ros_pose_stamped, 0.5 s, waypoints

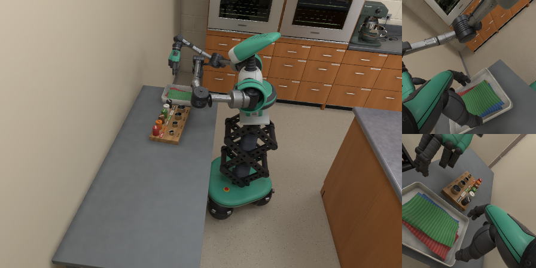R 550 -234 200, 6 0 -100, 1 100 0, 85, tips 15 -3 124, 24 96 125, 7 96 126, -10 41 66, -21 39 59. L 372 -121 205, 6 0 -100, 0 100 0, 84, tips 15 3 124, 24 -97 125, 6 -97 125, -10 -40 66, -22 -39 59. Base. Camera 250 1709 1190, 3 -78 -62, -99 -9 7
right_pose: {position: {x: 0.5502, y: -0.2342, z: 0.2002}, orientation: {x: 0.005, y: 1.000, z: 0.001, w: 0.030}}
right_gripper: {position: 0.0846}
right_thumb: {thumb_x: 0.0150, thumb_y: -0.0032, thumb_z: 0.1242}
right_index: {index_x: 0.0238, index_y: 0.0963, index_z: 0.1255}
right_middle: {middle_x: 0.0065, middle_y: 0.0964, middle_z: 0.1256}
right_ring: {ring_x: -0.0102, ring_y: 0.0406, ring_z: 0.0659}
right_little: {little_x: -0.0212, little_y: 0.0394, little_z: 0.0593}
left_pose: {position: {x: 0.3719, y: -0.1210, z: 0.2054}, orientation: {x: 0.000, y: 1.000, z: -0.002, w: 0.030}}
left_gripper: {position: 0.0844}
left_thumb: {thumb_x: 0.0150, thumb_y: 0.0029, thumb_z: 0.1242}
left_index: {index_x: 0.0241, index_y: -0.0965, index_z: 0.1254}
left_middle: {middle_x: 0.0063, middle_y: -0.0965, middle_z: 0.1253}
left_ring: {ring_x: -0.0097, ring_y: -0.0401, ring_z: 0.0656}
left_little: {little_x: -0.0216, little_y: -0.0391, little_z: 0.0591}
base: {forward: 0.0000, left: 0.0000, turn_left: 0.000}

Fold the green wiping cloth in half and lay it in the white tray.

right_pose: {position: {x: 0.5104, y: -0.2380, z: 0.2202}, orientation: {x: 0.005, y: 0.999, z: 0.028, w: 0.027}}
right_gripper: {position: 0.0847}
right_thumb: {thumb_x: 0.0151, thumb_y: -0.0036, thumb_z: 0.1242}
right_index: {index_x: 0.0238, index_y: 0.0965, index_z: 0.1254}
right_middle: {middle_x: 0.0065, middle_y: 0.0966, middle_z: 0.1256}
right_ring: {ring_x: -0.0102, ring_y: 0.0406, ring_z: 0.0661}
right_little: {little_x: -0.0215, little_y: 0.0395, little_z: 0.0586}
left_pose: {position: {x: 0.3643, y: -0.0413, z: 0.2154}, orientation: {x: 0.003, y: 1.000, z: 0.009, w: 0.028}}
left_gripper: {position: 0.0851}
left_thumb: {thumb_x: 0.0151, thumb_y: 0.0036, thumb_z: 0.1249}
left_index: {index_x: 0.0240, index_y: -0.0967, index_z: 0.1254}
left_middle: {middle_x: 0.0063, middle_y: -0.0967, middle_z: 0.1253}
left_ring: {ring_x: -0.0097, ring_y: -0.0401, ring_z: 0.0657}
left_little: {little_x: -0.0211, little_y: -0.0394, little_z: 0.0584}
base: {forward: 0.0000, left: 0.0001, turn_left: 0.000}
